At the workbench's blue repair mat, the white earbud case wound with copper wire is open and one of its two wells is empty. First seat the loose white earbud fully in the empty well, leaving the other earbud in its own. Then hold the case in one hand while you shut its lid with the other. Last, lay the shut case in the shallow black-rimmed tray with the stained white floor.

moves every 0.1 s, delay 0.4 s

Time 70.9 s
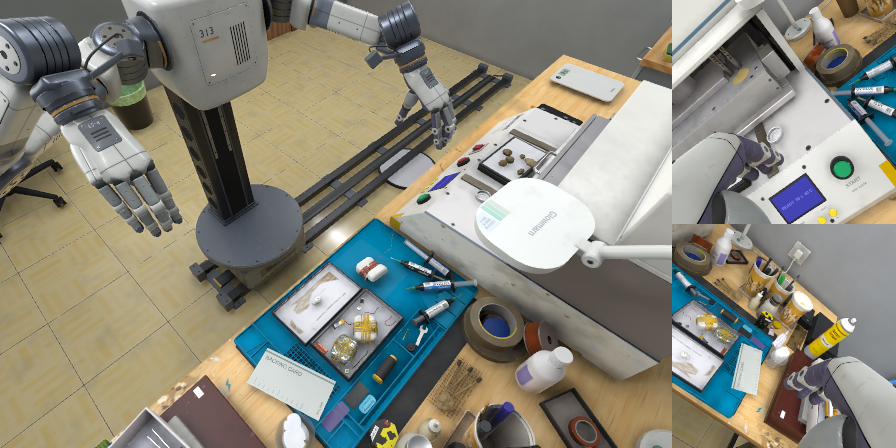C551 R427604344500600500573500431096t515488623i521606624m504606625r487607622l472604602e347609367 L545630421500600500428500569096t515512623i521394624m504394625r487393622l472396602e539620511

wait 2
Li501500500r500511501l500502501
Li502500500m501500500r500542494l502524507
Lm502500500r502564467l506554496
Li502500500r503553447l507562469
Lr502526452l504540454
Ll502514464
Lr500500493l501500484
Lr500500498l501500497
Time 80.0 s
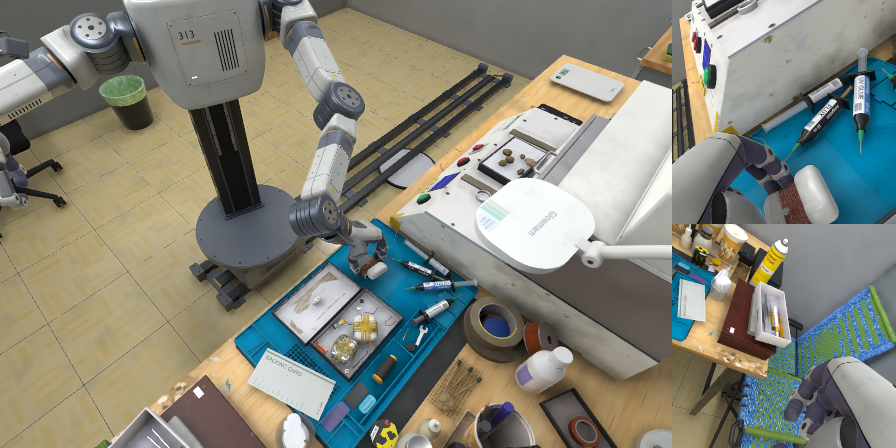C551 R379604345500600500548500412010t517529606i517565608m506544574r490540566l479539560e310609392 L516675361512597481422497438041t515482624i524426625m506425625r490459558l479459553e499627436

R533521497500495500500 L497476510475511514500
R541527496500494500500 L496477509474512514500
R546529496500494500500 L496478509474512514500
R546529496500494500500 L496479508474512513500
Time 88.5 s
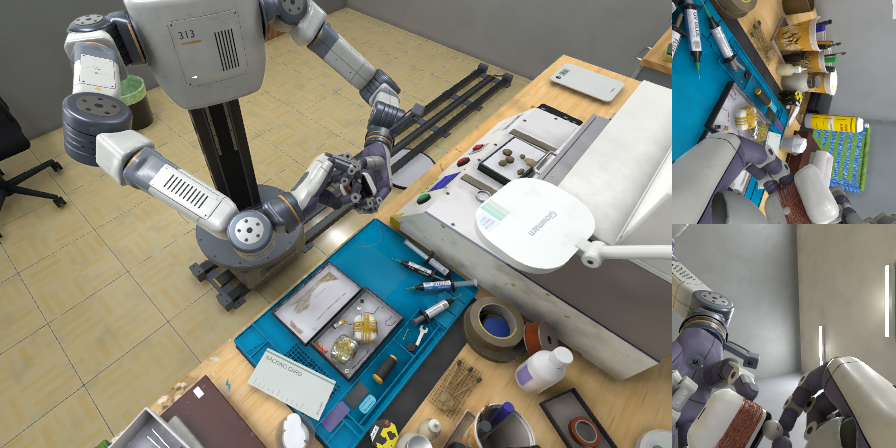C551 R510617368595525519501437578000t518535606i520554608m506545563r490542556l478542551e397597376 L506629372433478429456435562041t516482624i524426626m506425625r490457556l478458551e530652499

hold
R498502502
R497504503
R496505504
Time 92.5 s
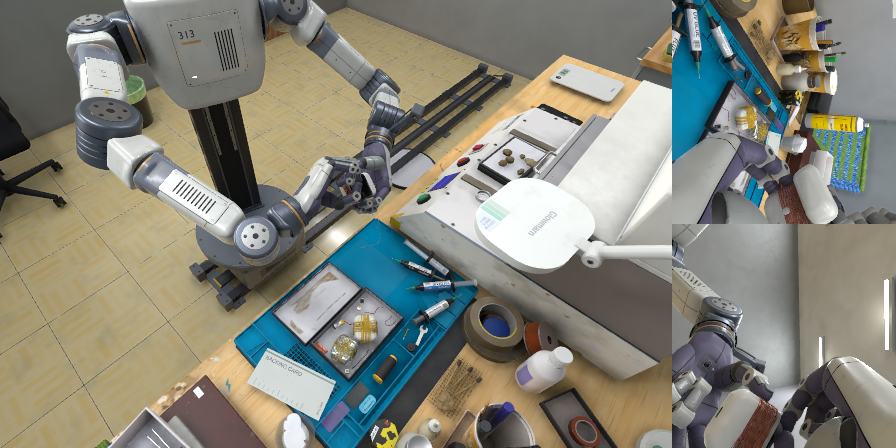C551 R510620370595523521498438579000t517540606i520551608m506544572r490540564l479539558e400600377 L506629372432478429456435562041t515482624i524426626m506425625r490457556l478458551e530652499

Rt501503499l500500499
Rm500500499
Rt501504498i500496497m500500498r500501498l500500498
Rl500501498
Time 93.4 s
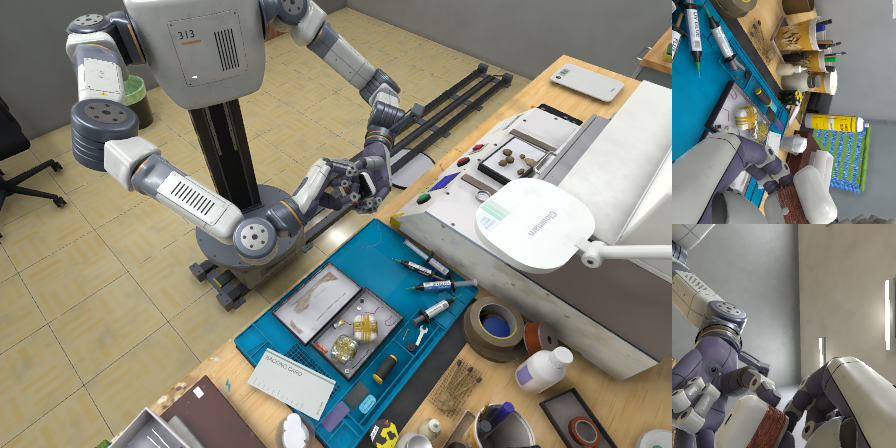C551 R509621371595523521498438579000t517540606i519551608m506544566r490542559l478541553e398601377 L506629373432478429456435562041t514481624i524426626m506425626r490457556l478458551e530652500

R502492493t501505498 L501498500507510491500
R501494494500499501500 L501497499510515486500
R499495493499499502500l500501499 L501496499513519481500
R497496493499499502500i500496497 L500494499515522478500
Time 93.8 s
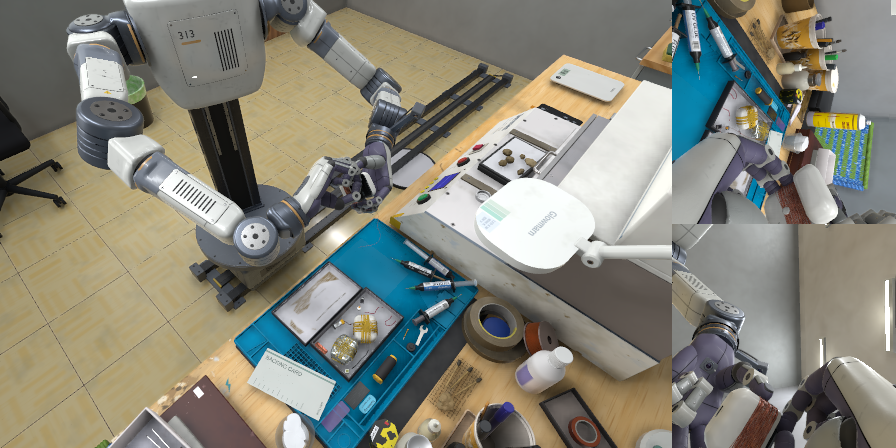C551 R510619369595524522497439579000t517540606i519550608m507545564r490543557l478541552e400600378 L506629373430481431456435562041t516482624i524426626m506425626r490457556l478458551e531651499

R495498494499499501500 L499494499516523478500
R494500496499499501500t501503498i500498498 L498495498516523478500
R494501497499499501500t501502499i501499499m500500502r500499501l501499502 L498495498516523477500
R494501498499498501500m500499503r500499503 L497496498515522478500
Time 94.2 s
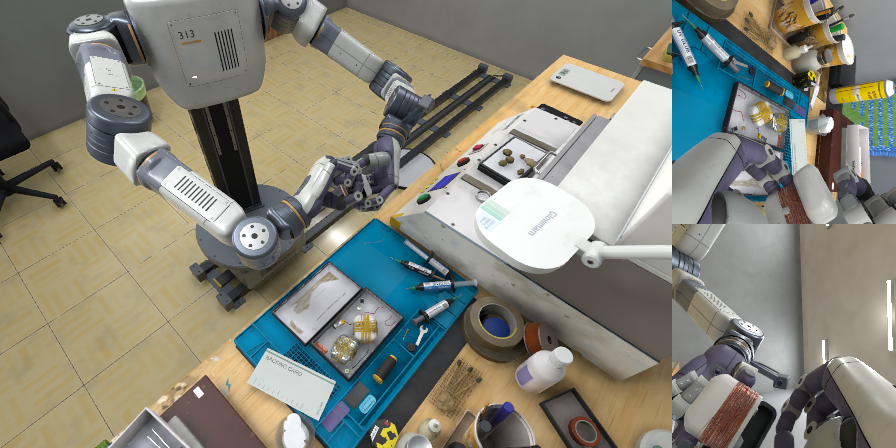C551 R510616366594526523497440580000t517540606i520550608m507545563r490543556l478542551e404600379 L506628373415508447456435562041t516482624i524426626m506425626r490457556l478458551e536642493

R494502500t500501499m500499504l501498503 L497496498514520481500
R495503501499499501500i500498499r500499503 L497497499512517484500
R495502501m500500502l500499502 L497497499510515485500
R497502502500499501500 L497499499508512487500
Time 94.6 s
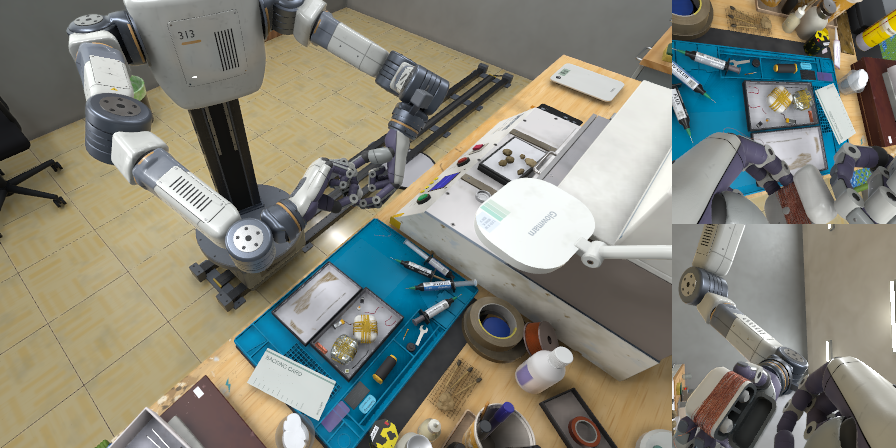C551 R508616365593527524497441580000t517540606i520551608m507545564r490543557l478542552e404599379 L505627374412544482455435561041t516482624i524426626m506425626r490457556l478458551e538627476

R498502502500499501500 L498499499507510490500
R499502501 L499500499505507493500
hold
hold
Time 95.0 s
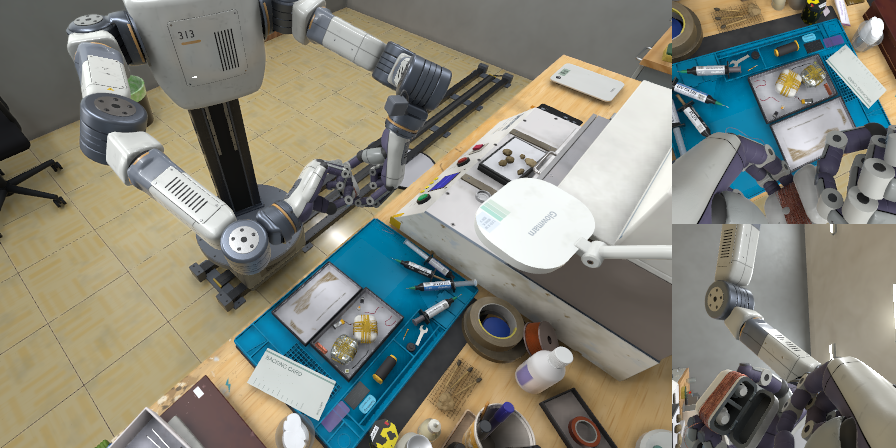C551 R506617365592529525496442581000t517540606i520551608m507544567r490541560l479540554e402599378 L504627374423563512455435561041t516482624i524426626m506425626r490457556l478458551e534614462

hold
hold
R498503502
R496506503
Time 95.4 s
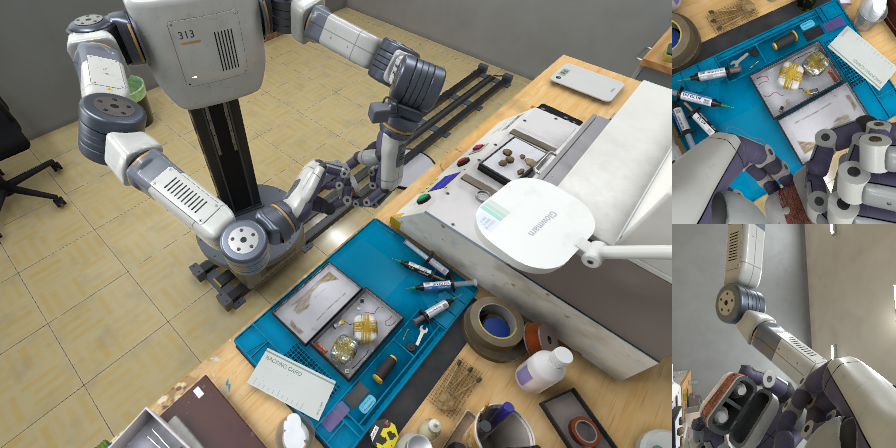C551 R505618365592529526496442581000t517539606i520551608m507544568r490541560l478540555e402599378 L504627374430568522455435561041t516482624i524426626m506425626r490457556l478458551e531609456

R494507502
R492506501
R491507500
R490507501i500499499 L500499500
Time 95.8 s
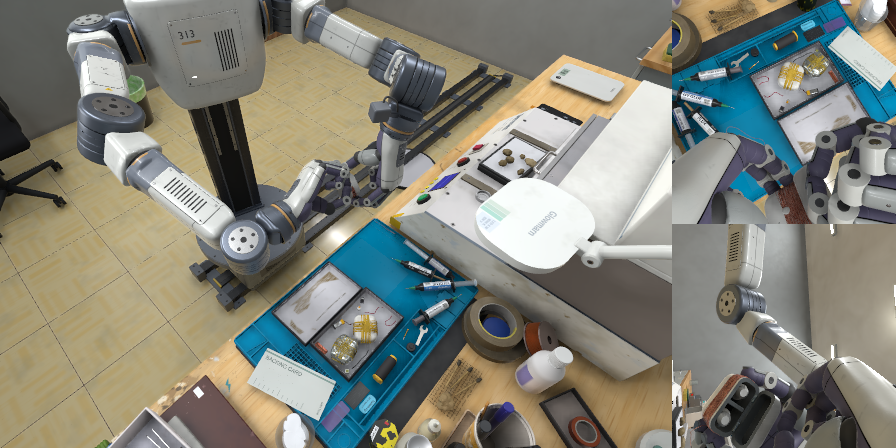C551 R505619366592529526496442581000t517539606i520551608m507544568r490541560l478540555e401599378 L504627374430568521455435561041t516482624i524426626m506425626r490457556l478458551e531610457

R490508502
R491508502
R493508503
R494507503
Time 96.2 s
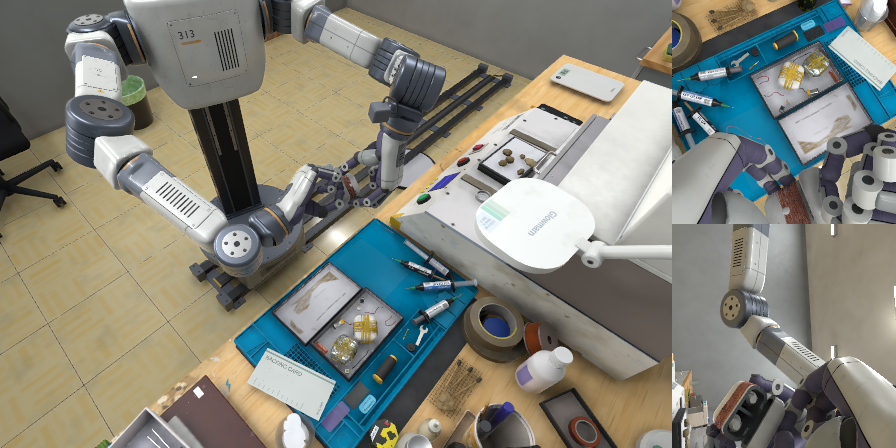C551 R502621366592529526496442581000t517539606i520551607m507544568r490541560l478540555e397599376 L504627374430568521455435561041t516482624i524426626m506425626r490457556l478458551e531610457

R496506503
R499504503
R500502502
hold
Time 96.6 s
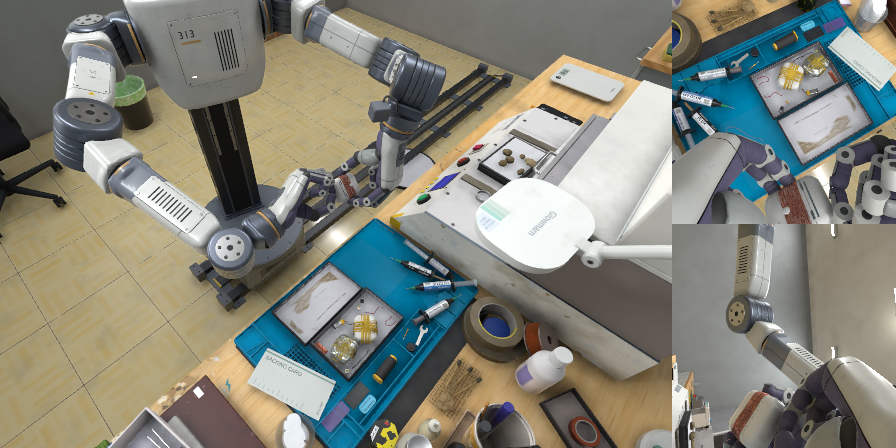C551 R498625367592529526496442581000t517539606i520551607m507544568r490541560l478540555e393599375 L504627374430568521455435561041t516482624i524426626m506425626r490457556l478458551e531610457

hold
hold
R496499496
R489498490
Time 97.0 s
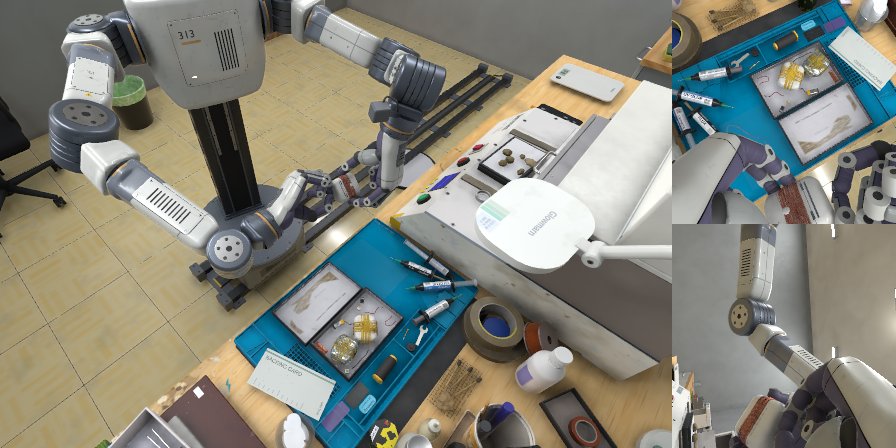C551 R497626368592529526496442581000t517539606i520551607m507544568r490541560l478540555e391599374 L504627375430568521455435561041t515482624i524426626m506425626r490457556l478458551e531610457

R479496481501502501500e487493496 Lt502472492m500514495e500500500
R470495476502503502500 L499501499
R464496474503505503500t500494504i499506504m500500502r500500502l501500501 L498506496498502498500
R460497475504507505500t498482508i497522508m500499504l501499502 L496512491495504495500
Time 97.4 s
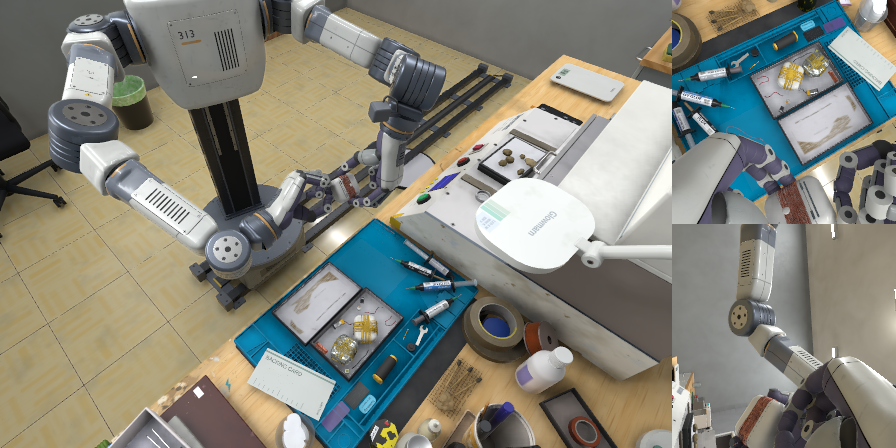C551 R496626367592529526496442581000t517540606i520551607m507544568r490541560l478540555e391599374 L504627374430568521455435561041t516482624i524426626m506425626r490457556l478458551e531610457

R457498475505509506500t497471509i496530508m500500505l501498503 L492521485491507491500
R455499474506510507500t496476506i496527505m500500505r499500502 L489529479487510488500
R454500474506510507500t497485502l500500502 L487533477485512486500
R454500474506510508500t500495500i499505500r500500502 L488534476485512486500
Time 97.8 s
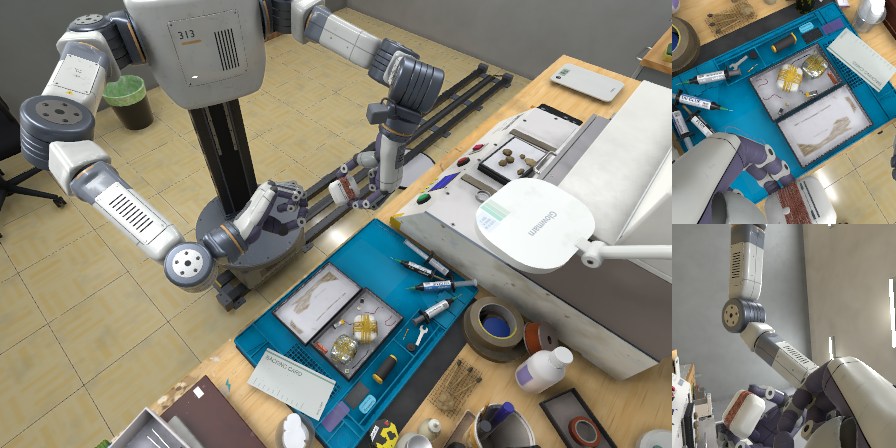C551 R484624357592532522502439579000t517537608i519554609m507544569r490541561l479540555e383597372 L504629373432570521455437563041t516482624i524426626m506426625r490457556l478458551e531610456

R454500475506511508500t500498500i500501500r500500502e461488504 L488534476485512486500
R455500475506511507500t501499500l500500501e465488506 L488535476484512486500e494515498
R455500475506511507500t501500500l500500501 L488535477484512486500e494516499
R459499477506509506500r500499501 L489536478485511487500e493517499
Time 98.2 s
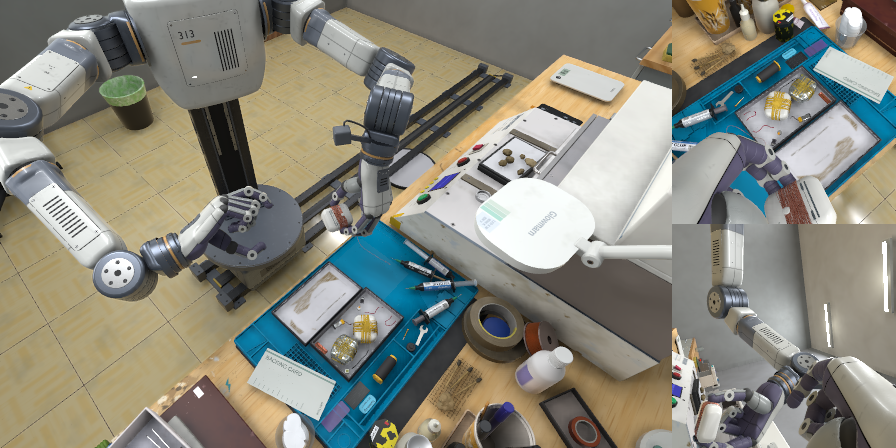C551 R465624345591540512520434572038t513510615i515584616m507544574r490541563l479538558e365593370 L500641364448584516456457579041t516482624i524426626m506426625r490457556l478458551e528615455

R469500482504507505500 L490535479488509489500
R480500488503505504500r500499501 L490535481490507491500
R491500494 L493532485494504495500
L494528490497502498500
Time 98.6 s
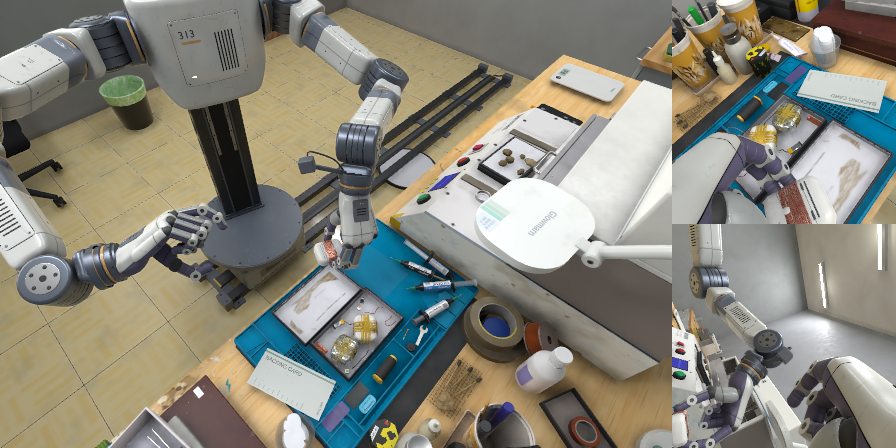C551 R446625335587549502537431562040t514509615i515584616m507544574r490541565l479539559e349588372 L496656354468595505465484592041t516482624i524426626m506426625r490457556l478458551e526621454

L497523493
L497520495
L499514497
L500509499
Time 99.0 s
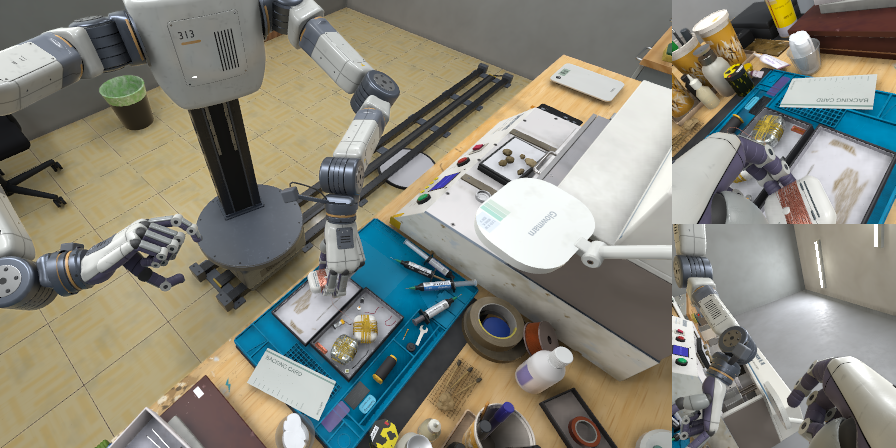C551 R439625330585552498544431557039t515510615i515584616m507544574r490540566l479539559e343587374 L493670347478597496473498596041t516482624i524426626m506426625r490457556l478458551e521628452

hold
hold
hold
L500502500t501478495i499512497m500510497
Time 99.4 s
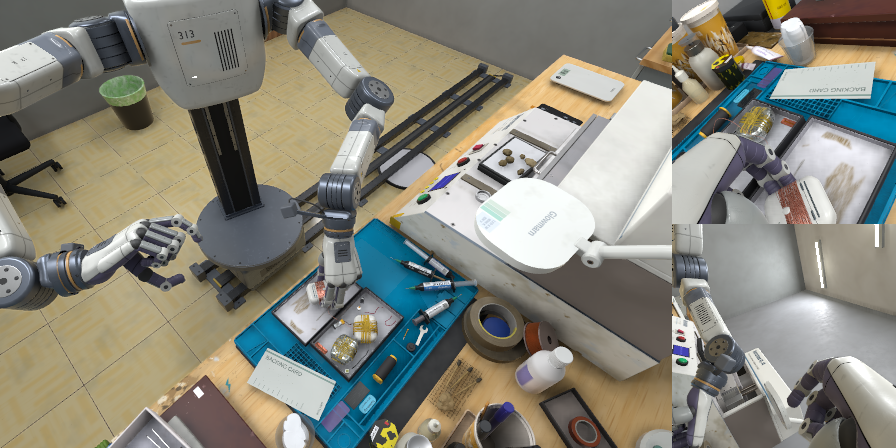C551 R439625330585552498544431557039t515510615i515584616m507544574r490540566l479539559e344587374 L492677345478597496473498596041t516482624i524426626m506426625r490457556l478458551e518632451

Lt500492499i500504499m500503499
R500500500 Lt500501500i500499500m500499500
Lt500503500i500496500m500497500
Lt500505500i500495500m500495500
Lt500508500i499491500m500491500r500502503l501502502
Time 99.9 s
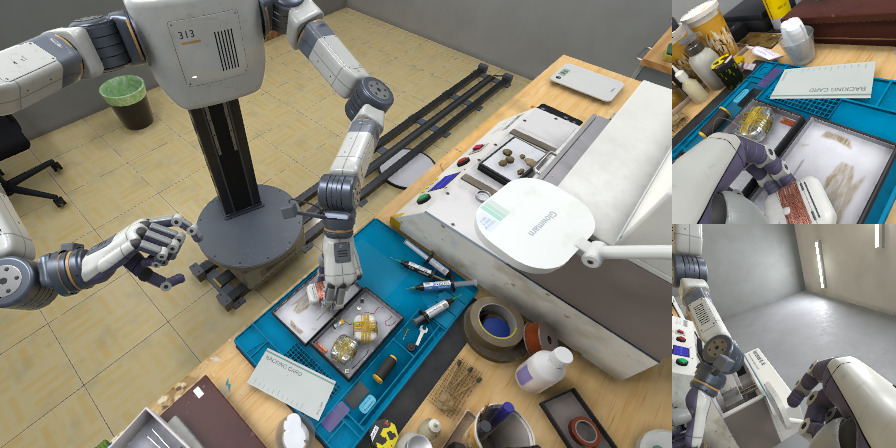C551 R439625330585552498544431557039t515510615i515584616m507544574r490540566l479539559e344587374 L492677345478597495473499596041t516482624i524426626m506426625r490457556l478458551e518632451

Lt500505500i499494500m500490501r500501503l500501503
Lm499490501r500502507l500501504
L500500500t500499500m499492501r500500504l500501503
L500494500i500501500r500500504l501503504
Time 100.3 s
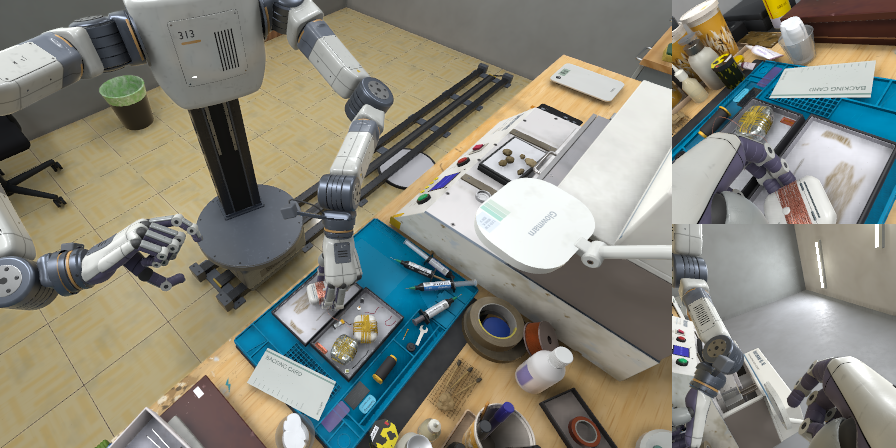C551 R439625330585552498544431557039t515510615i515584616m507544574r490540566l479539559e344587374 L492678345478598495473499596048t516485624i524422625m507424624r490457556l478458551e518632451

L500486501m500495501r500500502l501502503
L501475503m500502500r500500502l501501504
L502469507m501505500r500500502l501500502e511486503
L504465515m500506500r500500502e517485509
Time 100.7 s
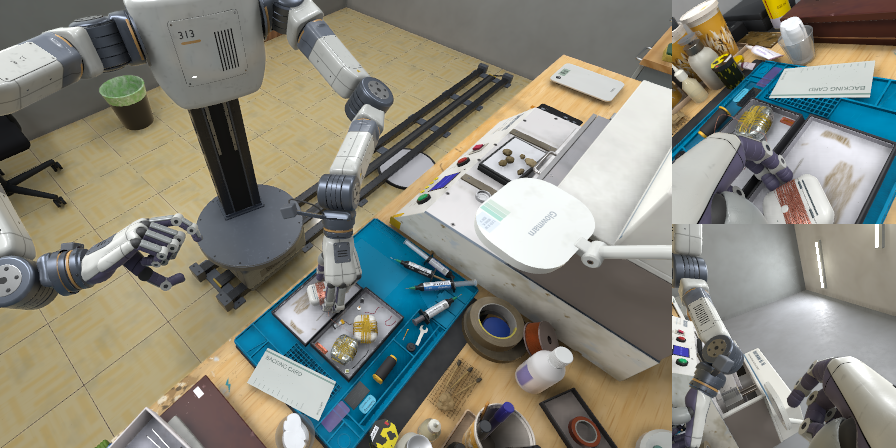C551 R439625330585552498544431557039t515510615i515584616m507544574r490540566l479539559e344587374 L492677345478598495473499596059t516490624i523417625m506415625r490459562l478459555e518632451

L506466523r500501501l500499501e521487515
L508464529r500501501
L508465530
L506471525
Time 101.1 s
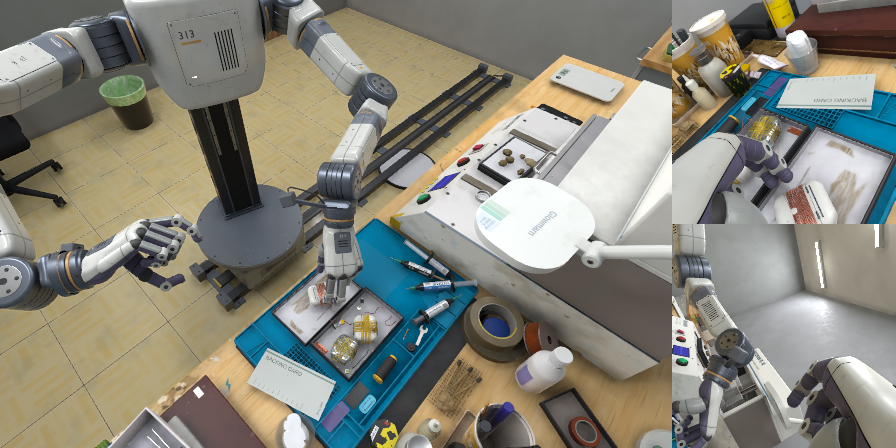C551 R439625330585552498544431557039t515510615i515584616m507544574r490540566l479539559e344587374 L492669346478598495473499596059t515489624i523417625m506414625r490459565l479462559e520628452

L504481517
L502491508
L501497502
hold
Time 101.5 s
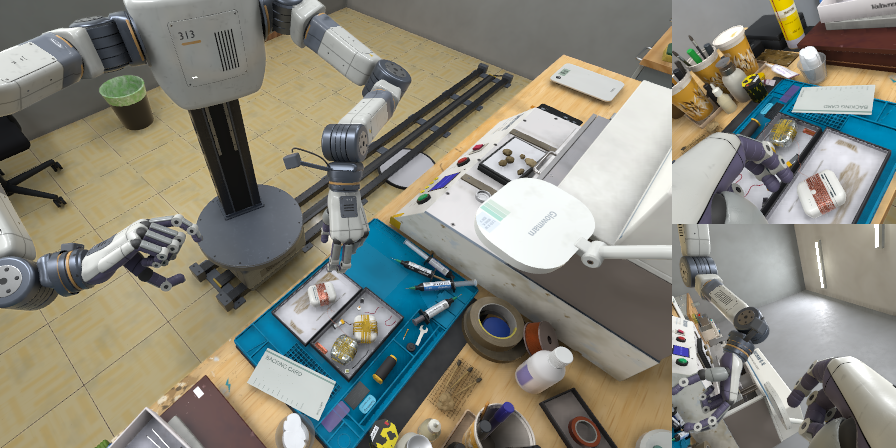C551 R439625330585552498544431557039t515510615i515584616m507544574r490540566l479539559e344587374 L495654357478598495473499596057t515489624i523417625m506417626r490460566l479461560e529623459

hold
hold
hold
hold
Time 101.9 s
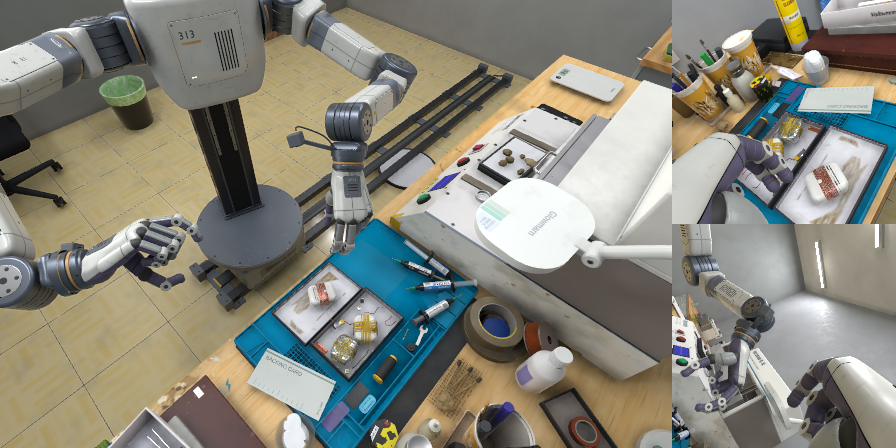C551 R439625330585552498544431557039t515510615i515584616m507544574r490540566l479539559e344587374 L496649362478598495473499596057t515489624i523417625m506417626r490460566l479461560e532622462

hold
hold
hold
hold
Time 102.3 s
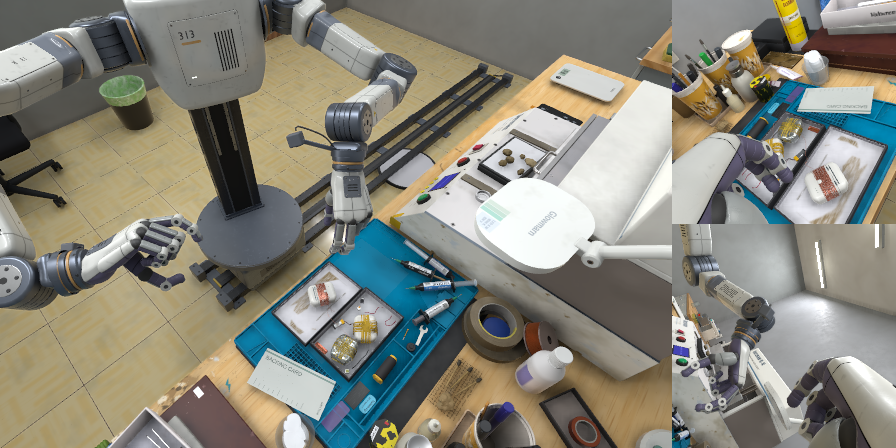C551 R439625330585552498544431557039t515510615i515584616m507544574r490540566l479539559e344587374 L496649362478597495473498596057t515489624i523417625m506417626r490460566l479461560e532622462

hold
hold
hold
hold
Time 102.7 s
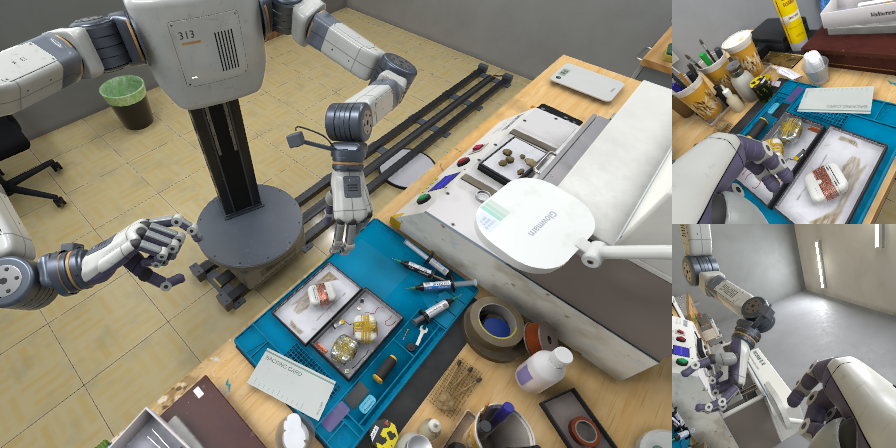C551 R439625330585552498544431557039t515510615i515584616m507544574r490540566l479539559e344587374 L496649362478597495473498596057t515489624i523417625m506417626r490460566l479461560e532622462

done
